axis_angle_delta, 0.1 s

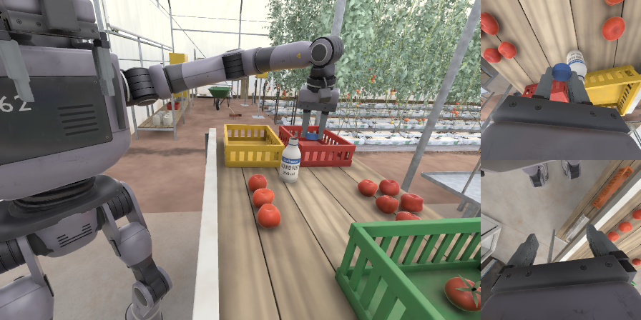R 279 18 310, 0 0 -100, 0 100 0, 94. L 493 506 189, -4 18 -98, -96 -29 -1, 32. Camera 700 -90 356, -56 72 -40, 78 63 4

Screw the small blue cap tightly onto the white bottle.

right position: 0.0 0.0 0.0
left position: -4.3 2.5 -0.3; rotation: -0.12 -0.06 0.99 19.2; gripper: 0.0
